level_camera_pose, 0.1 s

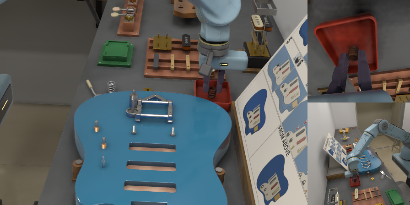R 148 554 1038, -1 100 1, -100 -1 4, 18. Base. Camera 583, 2 50 87, 100 -4 0
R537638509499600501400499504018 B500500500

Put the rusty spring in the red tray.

R537640509500600501400500504010
